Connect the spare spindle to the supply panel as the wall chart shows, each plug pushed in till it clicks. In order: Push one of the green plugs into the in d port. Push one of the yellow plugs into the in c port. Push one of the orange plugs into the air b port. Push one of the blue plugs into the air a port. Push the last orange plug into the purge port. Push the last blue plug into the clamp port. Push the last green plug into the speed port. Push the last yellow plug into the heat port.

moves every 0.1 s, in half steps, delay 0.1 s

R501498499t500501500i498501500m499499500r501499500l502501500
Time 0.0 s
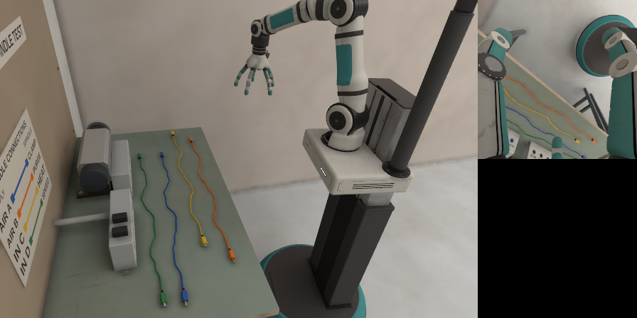C534 R526631598500600500515500401158t500410647i585472647m553573647r447573647l415472647e588533526

Rt500503500i495502501m497496501r503496501l505502501
Rt500526507i484505505m490487505r510487505l516505505
Rt500526506i484505504m490486504r510486504l516505504
Rt500526505i484505504m490486504r510486504l516505504
Rt500527501i484505502m490486502r510486502l516505502
Rt500526499i484505501m490486501r510486501l516505501
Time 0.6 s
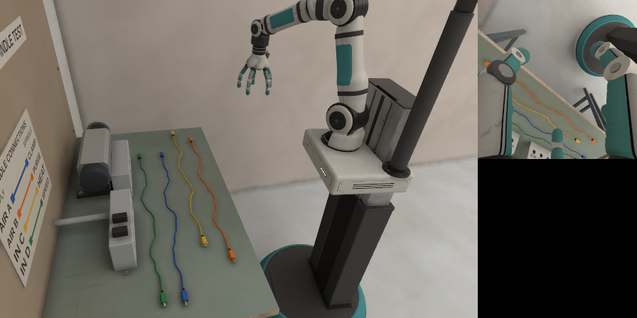C534 R526631598500600500515500401127t500434653i570477651m544560651r456560651l430477651e588533526

Rt500523498i484505501m490486501r510486501l516505501
Rt500516497i484505500m490486500r510486500l516505500
Rt500512495i484505499m490487499r510486499l516505499
Rt500509495i484505498m491487498r510487498l515505498
Ri485505497m492488498r509487497l514505498
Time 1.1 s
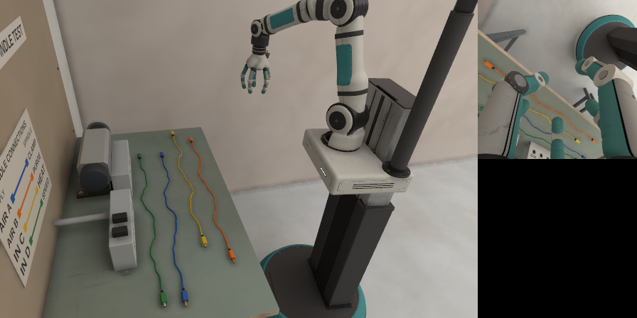C534 R526631598500600500515500401066t500470650i545485652m527538652r473538652l455485652e588533526

Ri485505496m493490498r509487496l512504498
Ri488504496m493491498r509487495l511504498
Rm493491498r509488494l511503498
Rm494491498r509488494l510503498
Rm494491498r508488493l510503498
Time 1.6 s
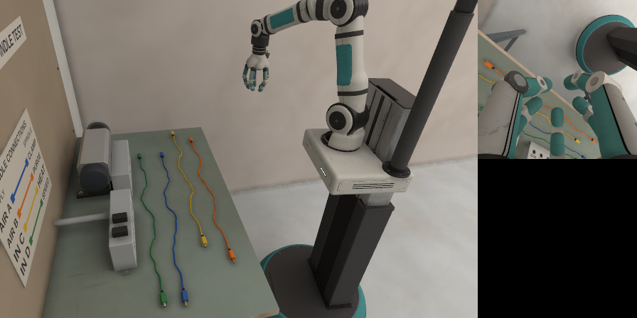C534 R526631598500600500515500401037t500476647i526492648m517524650r485520647l472491650e588533526

Rm495493498r508489492l508503498
Rr508489492
Rr508490491
Rr507490490
R501496499r507491490
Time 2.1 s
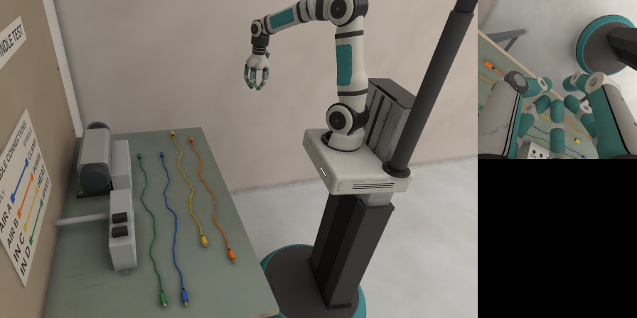C534 R526631598500600500515500401014t500475647i524492647m510513647r497503636l484495647e588533526

R501488499r506491489e501490499
R501474499r506492489e500474500
R503458500r505492488e500460500
R503448500r505493488e501456499
R501446499r505494488e503456497
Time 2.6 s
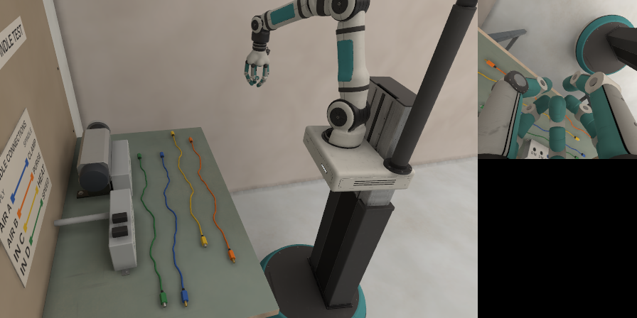C534 R526626598500600500515500401021t500476647i524492647m510513647r508489619l485495647e588528525

R501454499r504496489e501458499
R501458499r502497491e500458500
R501458499r501499493e500458500
R500458500r500500494e500458500
R500462500r500500495e499458501
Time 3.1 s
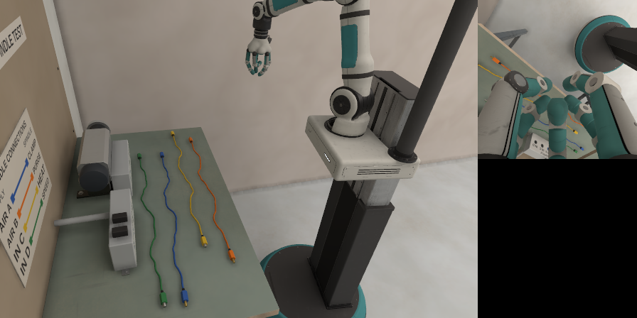C534 R526613598500600500515500401026t500476647i524492647m510513647r513482603l485495647e588517525

R501472499r500500495e497460503
R501486499r499500495e499476501
Rr499501495
hold
hold
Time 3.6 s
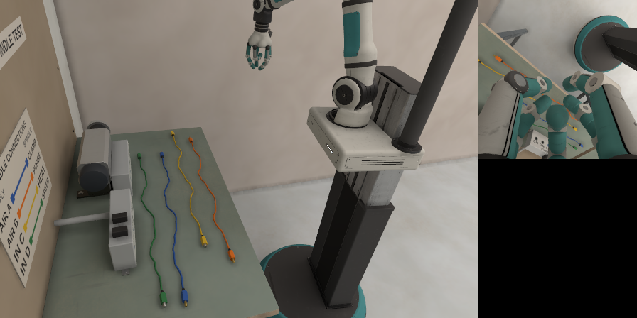C534 R526608598500600500515500401025t500476647i524492647m510513647r512483595l485495647e588509526

hold
hold
B506503500
B517507500
B529513500
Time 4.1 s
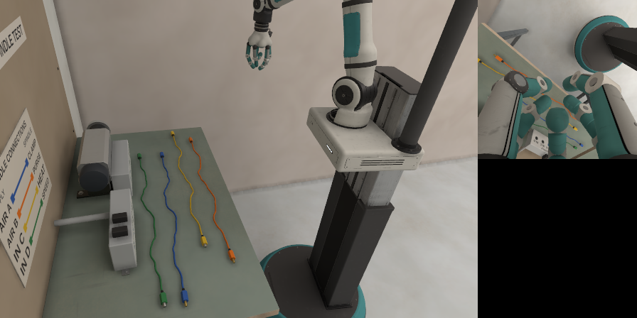C534 R525607598500600500515500401025t500476647i524492647m510513647r512483593l485495647e587510525

B538517501
B544520501
B547520501
B546520501
B541518501
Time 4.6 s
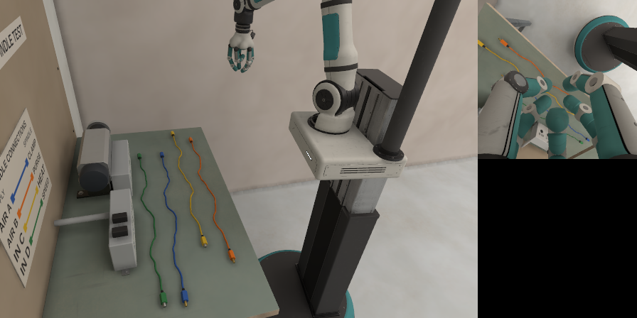C534 R504607584500600500515500401025t500476647i524492647m510513647r512483593l485495647e568510513

B533515500
B522510500
B511504500
hold
hold
